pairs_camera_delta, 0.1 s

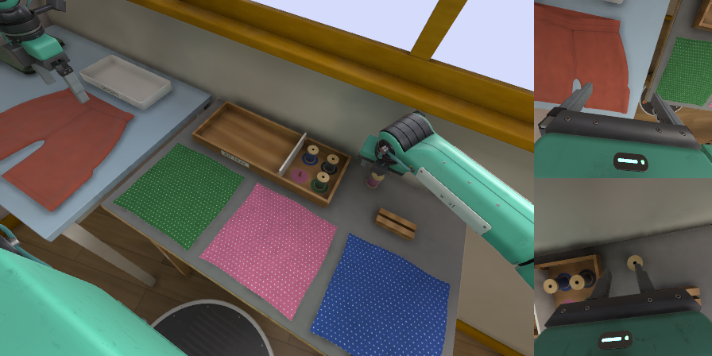R 293 -32 674, 14 22 97, 86 45 -23, 44. L -476 -213 581, -6 56 83, 86 45 -24, 110. Base. Camera 609, 6 -56 -83

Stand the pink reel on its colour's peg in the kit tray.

R: position x=+28 y=+3 z=+10 rotation rx=+0.8 ry=+0.5 rz=-0.2 | L: position x=+0 y=+0 z=+0 rotation rx=+0.1 ry=+0.0 rz=+0.0 | base forward=+0 left=+0 turn_left=+0.0
